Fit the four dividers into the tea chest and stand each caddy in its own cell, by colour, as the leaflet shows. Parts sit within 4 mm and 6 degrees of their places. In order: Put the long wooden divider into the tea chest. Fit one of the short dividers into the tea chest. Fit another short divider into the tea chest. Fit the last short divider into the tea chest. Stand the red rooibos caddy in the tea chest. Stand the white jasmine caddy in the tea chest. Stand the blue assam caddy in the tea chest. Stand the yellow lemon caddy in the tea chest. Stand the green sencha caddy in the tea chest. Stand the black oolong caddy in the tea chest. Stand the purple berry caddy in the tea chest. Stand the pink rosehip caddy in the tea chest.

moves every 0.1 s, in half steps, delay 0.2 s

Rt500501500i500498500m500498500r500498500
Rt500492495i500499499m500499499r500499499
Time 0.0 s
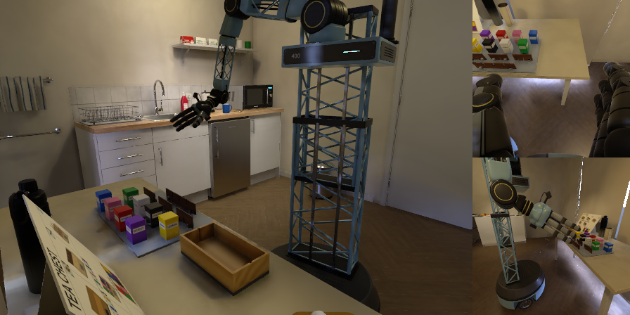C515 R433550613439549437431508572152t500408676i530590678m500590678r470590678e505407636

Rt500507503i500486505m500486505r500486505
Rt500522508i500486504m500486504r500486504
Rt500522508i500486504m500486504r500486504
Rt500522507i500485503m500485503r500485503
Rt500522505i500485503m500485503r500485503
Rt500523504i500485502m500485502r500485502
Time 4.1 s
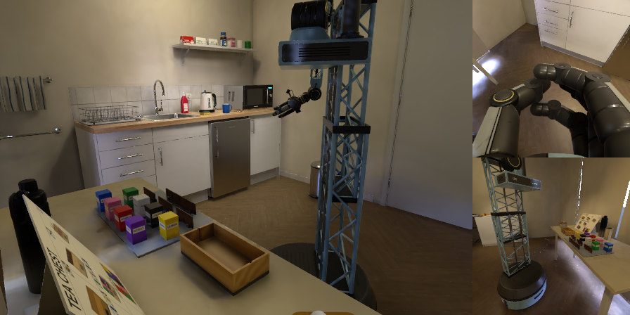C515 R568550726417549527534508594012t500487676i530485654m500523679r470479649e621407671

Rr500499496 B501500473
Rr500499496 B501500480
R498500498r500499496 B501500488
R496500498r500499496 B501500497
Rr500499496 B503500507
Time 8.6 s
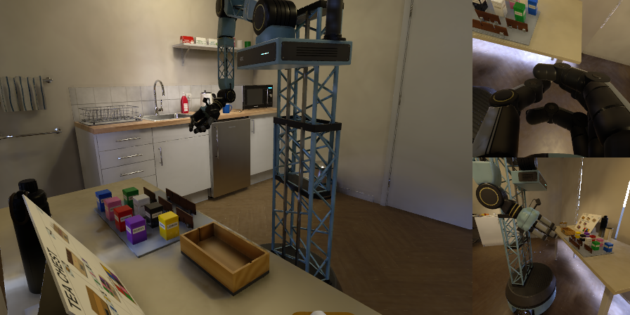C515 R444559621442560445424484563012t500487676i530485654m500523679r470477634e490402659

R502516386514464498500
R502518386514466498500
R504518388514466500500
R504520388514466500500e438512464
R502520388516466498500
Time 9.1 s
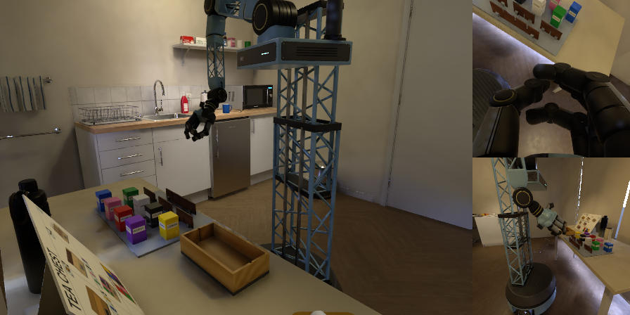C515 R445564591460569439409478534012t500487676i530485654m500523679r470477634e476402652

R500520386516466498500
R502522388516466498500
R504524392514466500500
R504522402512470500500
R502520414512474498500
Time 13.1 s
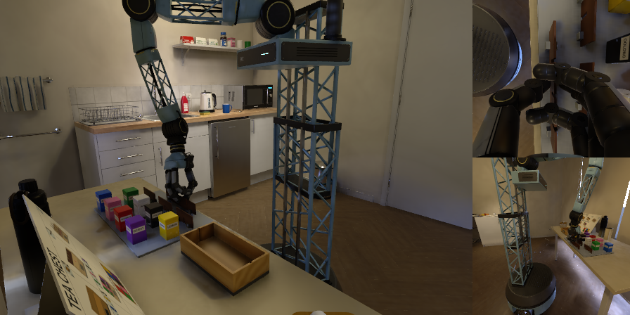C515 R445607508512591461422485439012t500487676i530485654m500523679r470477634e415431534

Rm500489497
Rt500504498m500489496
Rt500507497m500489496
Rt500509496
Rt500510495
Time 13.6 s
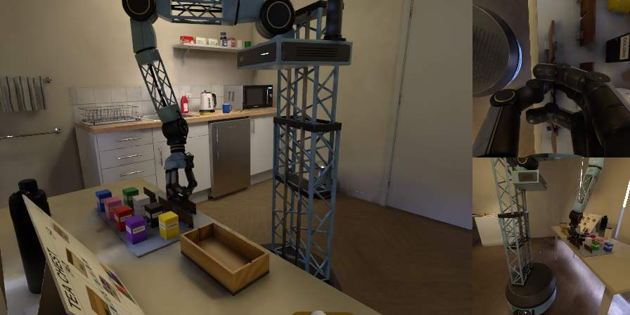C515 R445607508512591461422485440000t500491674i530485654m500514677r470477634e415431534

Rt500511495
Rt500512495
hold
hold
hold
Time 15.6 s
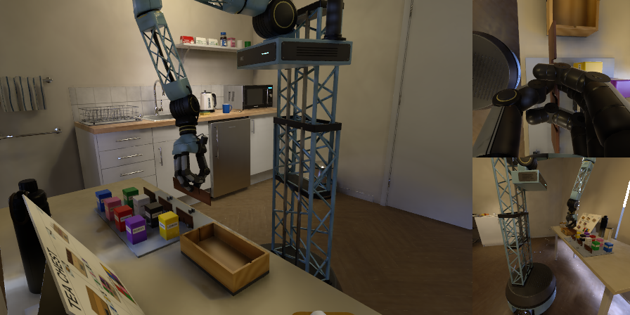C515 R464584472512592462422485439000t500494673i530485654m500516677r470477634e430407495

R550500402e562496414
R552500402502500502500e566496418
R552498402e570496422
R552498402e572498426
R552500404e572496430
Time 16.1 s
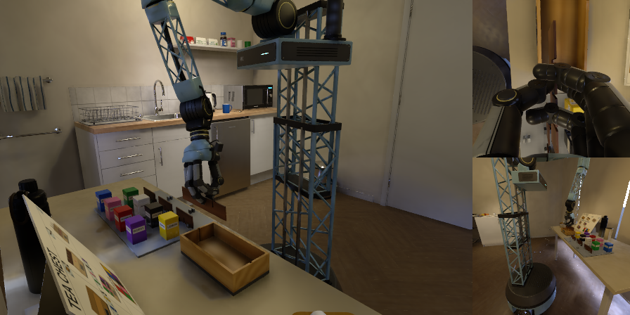C515 R478584447511592463422485439000t500494673i530485654m500516677r470477634e446407472

R548504408e586498424
R544510416e600502418
R534520438500500502500e590512430
R522528460e566522448
R508524482e540522468
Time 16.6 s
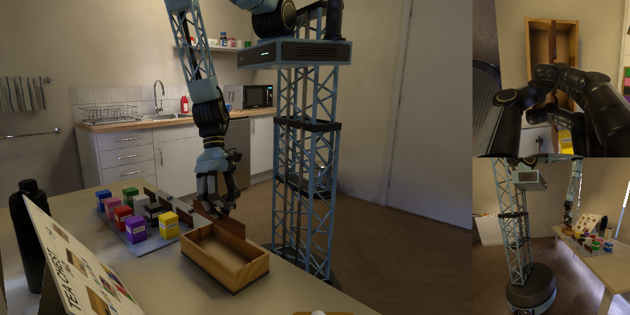C515 R491585422511592463422485439000t500494673i530485654m500516677r470477634e467406453

R502516494e526514480
Re524508484
R500504502
hold
hold
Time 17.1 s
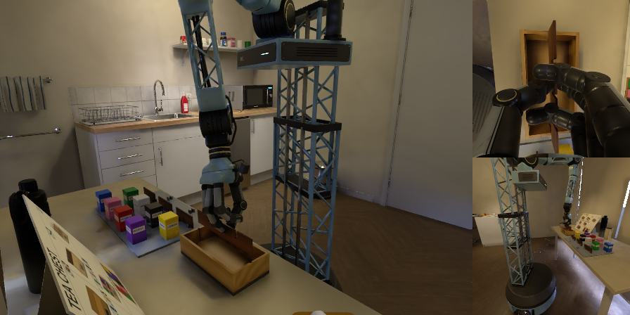C515 R494590417511592463422485439000t500494673i530485654m500516677r470477634e477411445

hold
hold
R500502500500500502500
R498506498e524506486
R498510496500502504500e530510482
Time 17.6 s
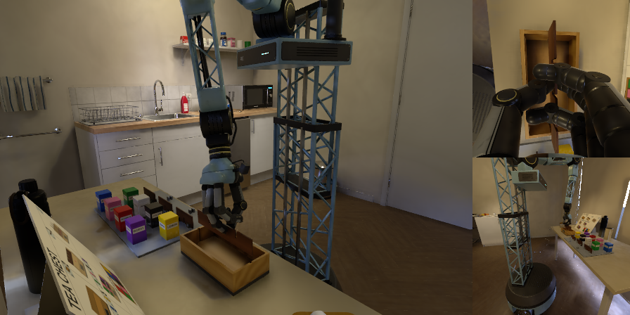C515 R494590417511592463422484439000t500494673i530485654m500516677r470477634e478411444

R498510496498502506500e534510480
R498510496498502504500e530510482
R500510498e526510484
R500508500e520508488
R500506500e522508488
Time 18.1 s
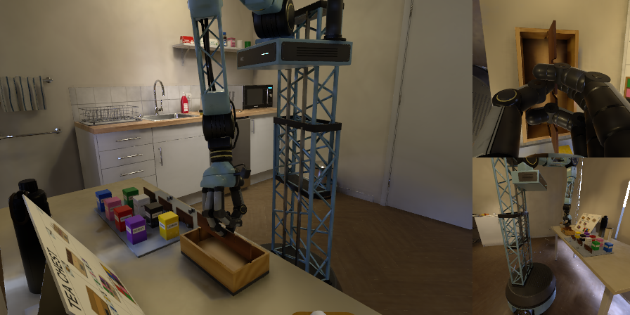C515 R493593416508592462422482440000t500494673i530485654m500516677r470477634e485413440

R500506500e524508488
R502506498e524506488
R502506500e520508490
R500508500e510510494
R500510502e500512498
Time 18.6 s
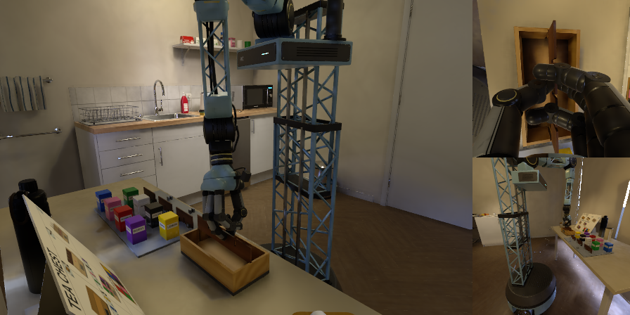C515 R494595416508592462422482440000t500494673i530485654m500516677r470477634e490415437

R500512502498500500500
R498512502
R498512502
R498510500498500498500
R500510500
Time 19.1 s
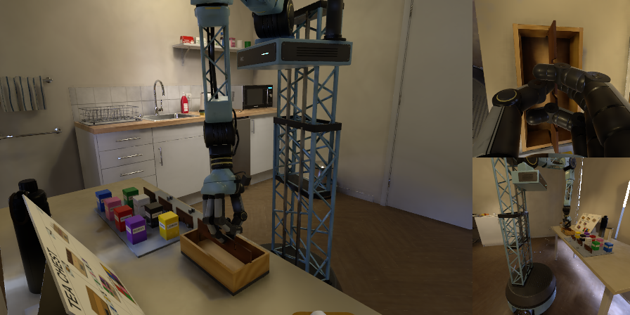C515 R494597416508592462422481440000t500494673i530485654m500516677r470477634e491418436

R498512502
R500512502
R500512502
R500512500
R500512500
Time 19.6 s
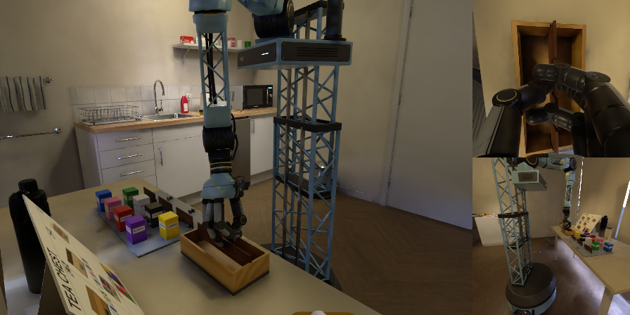C515 R493600416508592461422482440000t500494673i530485654m500516677r470477634e489422436

R500510500
R500510500
R500510500
R500512500
R500510502
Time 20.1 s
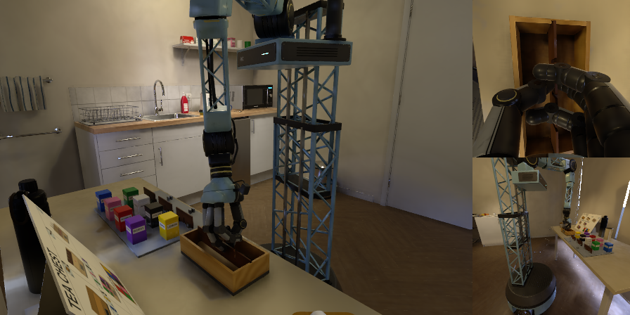C515 R493604416508592461422482440000t500494673i530485654m500516677r470477634e489425436

hold
hold
R500500500t500495502m500506500
Rt500492503m500506499
Rt500489505m500506499
Rt500493503m500505500
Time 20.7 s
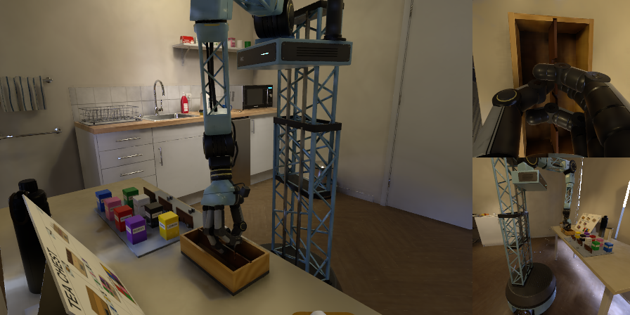C515 R493605416508592461422482440000t500494674i530485654m500517678r470477634e490427435

Rt500499500m500502501
hold
Rt500502499
hold
hold
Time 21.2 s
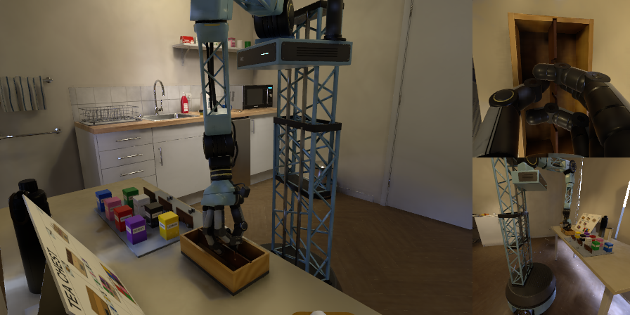C515 R493605416508592461422482440014t500486677i530485654m500523677r470477634e490427435

R500482500e490482506
R500460500e490460510
R498430500
R500414502
R500410500500500498500
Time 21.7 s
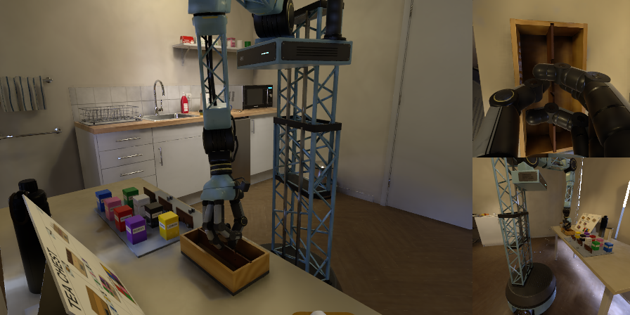C515 R493600416508592461422481440013t500487676i530485654m500523678r470477634e489423436

R500422500e494422524
R498442500e494442520
R500462500500500500500e496462514
R502482500
hold
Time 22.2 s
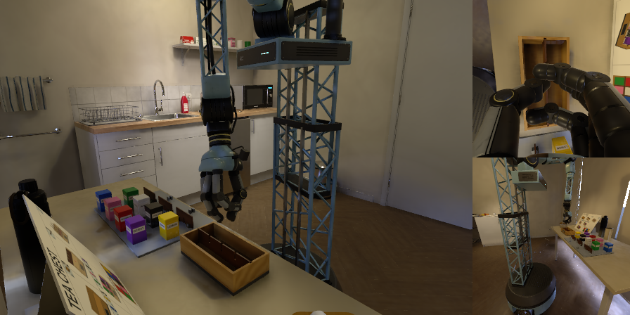C515 R493580416509591460422482440013t500487676i530485654m500523678r470477634e489403441

hold
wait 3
R498500502
R498500502500500498500
R498500502
R496500504500500496500
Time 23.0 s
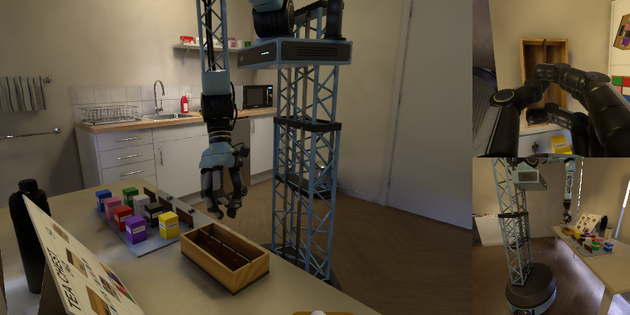C515 R493579416509591460422482440013t500487676i530485654m500523678r470477634e489400442

R498500504e484502508
R494500506500500496500e484502508
R494500506500498494500e480502510
R492500506500498494500
R494500508500500494500
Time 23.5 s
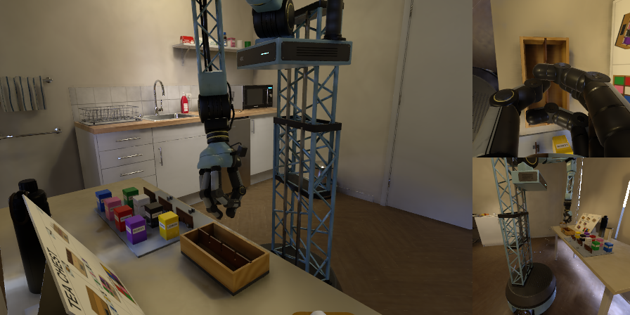C515 R493579417511591461421484440013t500487676i530485654m500523678r470477634e485401443

R492500508498500494500
R492500510498500492500e466504518
R490500510500498492500e464504520
R490498512500498492500e464502522
R488498512500498492500e460502524
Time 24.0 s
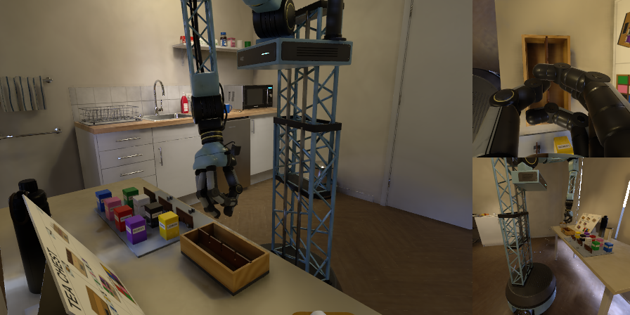C515 R491579419516590460421488440013t500487676i530485654m500523678r470477634e478401447

R488498514500500492500e460504526
R484498516500500492500e456504530
R486498518498498490500e454506532
R484498518498498490500
R482498520500498490500
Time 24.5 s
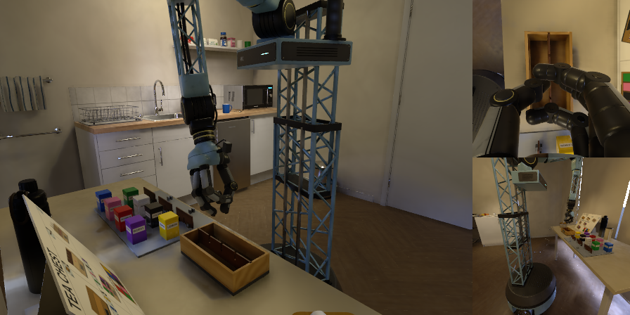C515 R488579422523589460421493439013t500487676i530485654m500523678r470477634e469402453

R480498522500498490500
R480496524500498492500
R480496524498498492500
R478496524498498492500e450506548
R474496526500498490500e444508556
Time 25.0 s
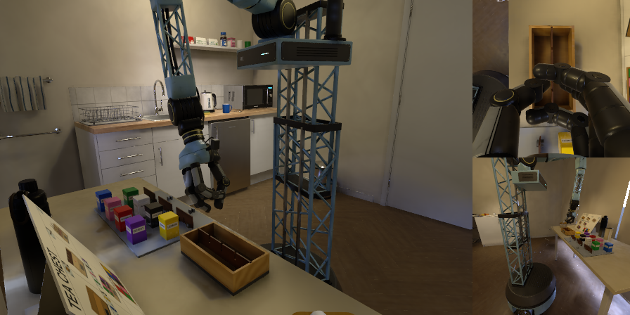C515 R483578428530587460422499438013t500487676i530485654m500523678r470477634e457403462

R472494530500498492500e448506556
R472494530498498492500e452506554
R472496532498498492500e454508556
R470496534500498494500e456508558
R468496536500496494500e456508562
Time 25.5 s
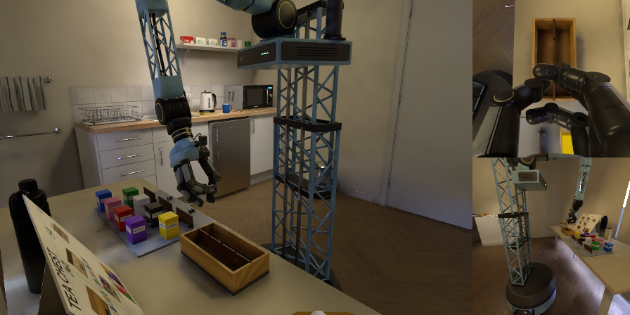C515 R477577434537584460423504437013t500487676i530485654m500523678r470477634e444404475

R468496538e460506560
R466498540498498496500e460510564
R466498540498498496500e462508566
R462498542e464508568
R462498544500498498500e468506566
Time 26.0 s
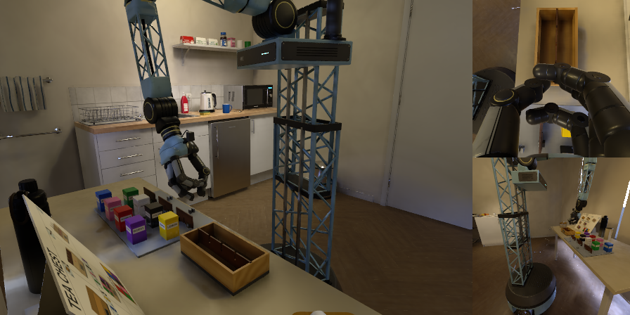C515 R468576444541582460424506435013t500487676i530485654m500523678r470477634e433406492

R462498546500498498500e468506572
R460498546e470508574
R458498548498498500500e474506572
R458500550e478504568
R460500550500498502500e480506570
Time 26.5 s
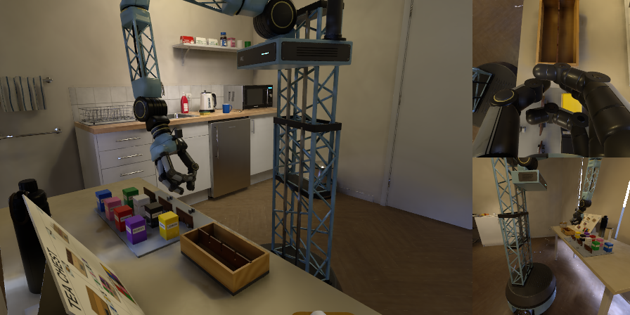C515 R458576455543581461425507434013t500487676i530485654m500523678r470477634e424407510

R458502550e480506576
R456502552500500504500e484504574
R456502554500500504500e486508576
R458502554500500504500e490504574
R456504554500500506500e492504572
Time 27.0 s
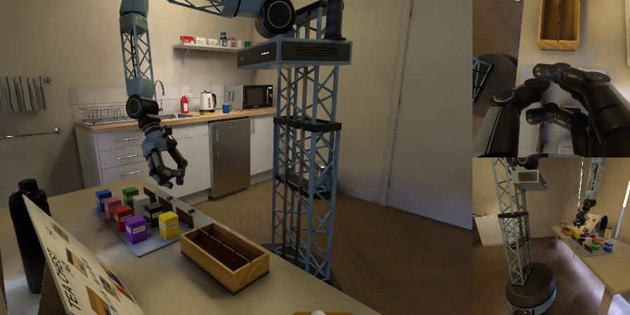C515 R447576469542582461426506433013t500487676i530485654m500523678r470477634e419409529

R458504554500500506500e494506574
R458504554500500506500e496504574
R458504556502502506500e498504572
R458502556502502508500e500506570
R460502554502502508500e502506568
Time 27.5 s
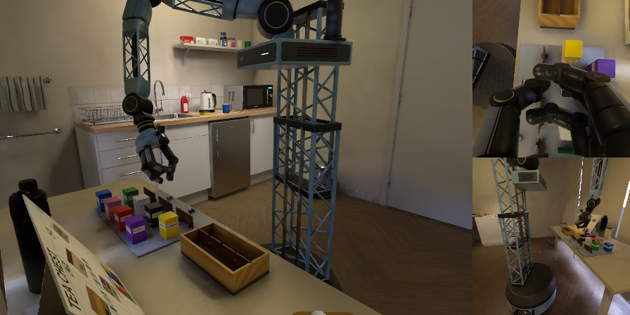C515 R436577483538584461426502433013t500487676i530485654m500523678r470477634e417410549

R460504554500502508500e506502568
R460504554500502508500e508502564
R462504554502502508500e508504560
R464502552502502508500e508504556
R466502550502502508500e510504556
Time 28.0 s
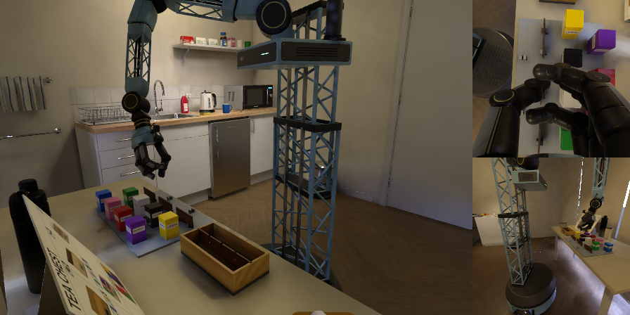C515 R425578497531586461425497434013t500487676i530485654m500523678r470477634e418412567

R468502550502502508500e512504556
R468502548502502508500e512504552
R470502548502502508500e512502548
R472502544502502508500e512504544
R474502542502502508500e514502546
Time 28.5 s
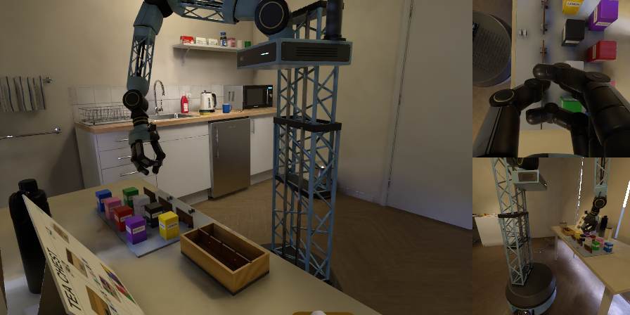C515 R415579510524589462424493435013t500487676i530485654m500523678r470477634e420412581

R476502540502502508500
R476500540502504508500e512502534
R478500536e512502534
R482500534500502506500e512502532
R484500530500502506500e512502530
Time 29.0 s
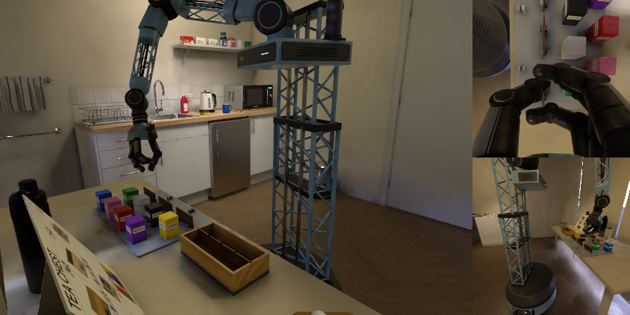C515 R408579521517591463423489437013t500487676i530485654m500523678r470477634e424413592

R484500528502502506500e512504530
R486500524502502504500
R488500522502502504500
R490500518
R492500514500500502500
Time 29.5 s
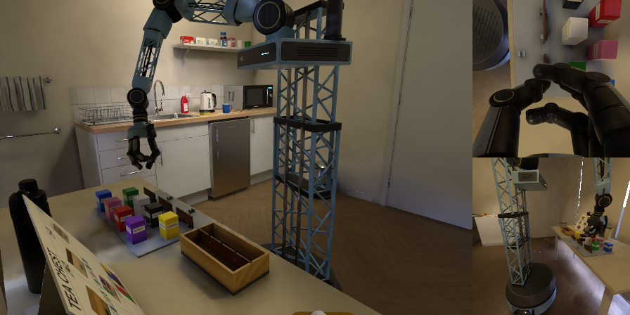C515 R404579529513592463423486438013t500487676i530485654m500523678r470477634e427414600

R494500512500500502500e506504514
R496500510e506502514
hold
R498500502
R498500500
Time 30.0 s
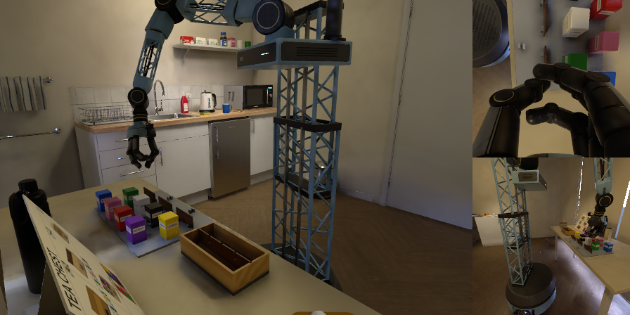C515 R402579533511593464423485438013t500487676i530485654m500523678r470477634e428414603

hold
hold
R500510498
R500526500500500502500
R500544500
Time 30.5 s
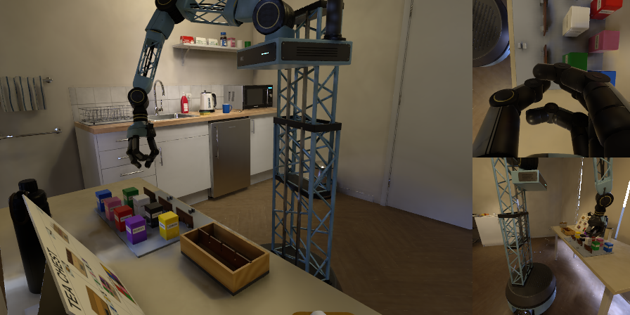C515 R401579533511593464423485438013t500487676i530485654m500523678r470477634e428414603

R502556500
R502556500
R500548498
R498536498502502502500
R500524500
